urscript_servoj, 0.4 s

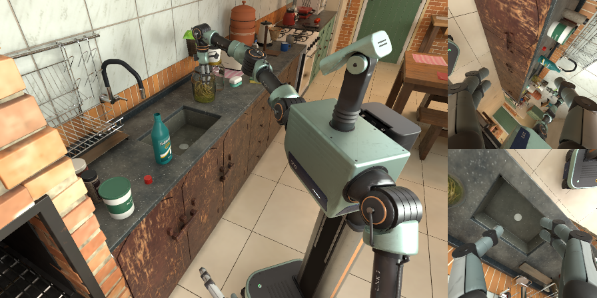R joints 5 103 38 -86 103 38, 261 -811 448, 0 0 -100, 0 100 0, 61, tips 0 -41 146, 12 37 146, -12 37 146. L joints 13 36 106 -82 89 -33, 472 185 296, 8 -88 -47, 49 -38 78, 109, tips 0 64 146, 12 -62 147, -12 -62 147. Torso joints 736. Camera 564 518 1025, -24 -76 -61, -96 29 1
servoj([0.0948, 1.7914, 0.6700, -1.5081, 1.8025, 0.6669]) # right
rq_move(132) # right
set_thumb([0.000, -0.041, 0.146]) # right
set_index([0.012, 0.037, 0.146]) # right
set_middle([-0.012, 0.037, 0.146]) # right
servoj([0.2277, 0.6297, 1.8530, -1.4394, 1.5583, -0.5744]) # left
rq_move(35) # left
set_thumb([0.000, 0.064, 0.146]) # left
set_index([0.012, -0.062, 0.147]) # left
set_middle([-0.012, -0.062, 0.147]) # left
set_torso([0.736])

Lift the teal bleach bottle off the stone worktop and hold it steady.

rq_move(125) # right
set_thumb([0.000, -0.042, 0.145]) # right
set_index([0.012, 0.040, 0.146]) # right
set_middle([-0.012, 0.040, 0.146]) # right
servoj([0.2105, 0.3316, 1.5896, -1.5320, 1.4375, -0.4268]) # left
rq_move(32) # left
set_index([0.012, -0.063, 0.147]) # left
set_middle([-0.012, -0.063, 0.147]) # left
